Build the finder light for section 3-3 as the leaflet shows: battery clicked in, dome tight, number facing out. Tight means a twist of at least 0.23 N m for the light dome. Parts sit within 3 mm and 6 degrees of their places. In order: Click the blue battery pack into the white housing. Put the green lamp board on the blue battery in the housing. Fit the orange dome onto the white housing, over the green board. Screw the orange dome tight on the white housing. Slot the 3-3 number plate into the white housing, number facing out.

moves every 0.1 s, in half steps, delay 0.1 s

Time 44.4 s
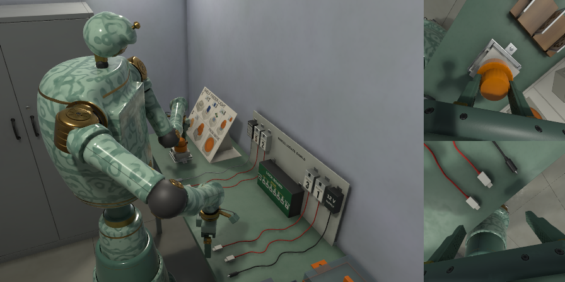C530 R498724456500600500491500400110e472628401 L460724631500600500570500571048e452676558

L500500502500612500500
L500500502500614498500
L500500500500616498500e431518522
L500500500500616498500
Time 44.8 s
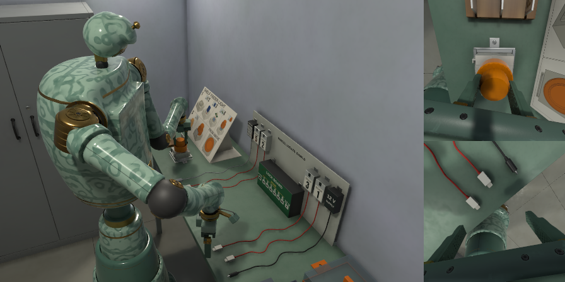C530 R498724456500600500491500400110e472628401 L460724630500600500600500497048e439681562

L500500500500614498500
L500500500500616498500
L500500500500616498500
L500500500500616498500
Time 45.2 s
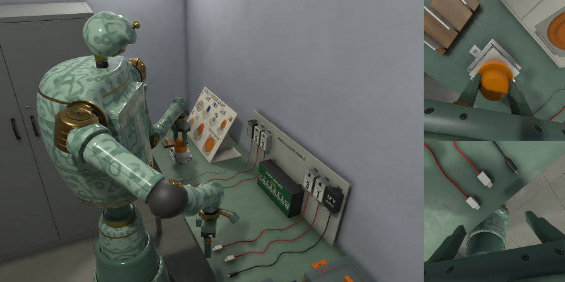C530 R498724456500600500491500400110e472628401 L460724630500600500564500423048e425682568

L498500500500614500500
L498502500500606500500
L498502500500590498500
L498500500500572500500
